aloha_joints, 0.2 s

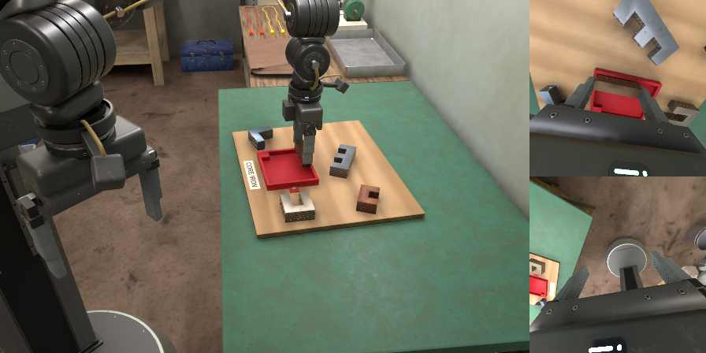R joints 138 -9 -131 103 -32 37 -157, 456 9 253, 0 0 -100, 0 -100 0, 110. L joints -23 102 -3 121 -61 -4 -4, 310 538 58, 0 0 -100, 80 -60 0, 77. Torso joints 734. Base. Camera 839 -145 599, -56 59 -58, 73 68 -1
[-0.402, 1.781, -0.060, 2.113, -1.070, -0.065, -0.078, 0.70, 2.413, -0.151, -2.289, 1.802, -0.563, 0.642, -2.735, 1.00, 0.734, 0.000, 0.000, 0.000]

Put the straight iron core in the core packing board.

[-0.434, 1.777, -0.044, 2.110, -1.060, -0.076, -0.080, 0.61, 2.414, -0.150, -2.289, 1.803, -0.563, 0.641, -2.734, 1.00, 0.734, 0.000, 0.000, 0.000]
